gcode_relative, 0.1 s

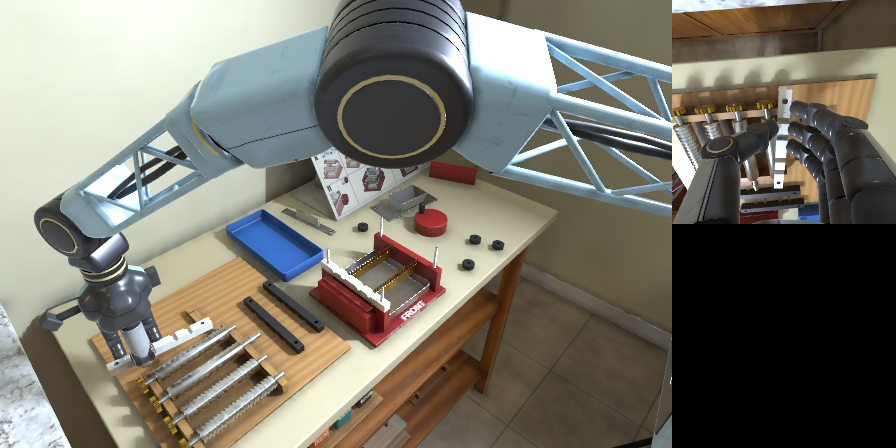R 851 399 87, 4 -1 -100, 96 -29 4, 11, tips 0 -19 175, 30 15 177, 0 15 178, -30 14 178. Base. Camera 274 586 697, 50 -64 -59, -80 -60 -3

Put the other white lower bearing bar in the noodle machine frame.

G91 G1 X-9.0 Y-22.4 Z6.2 A0.1 B-0.1 C-3.6 S0.0
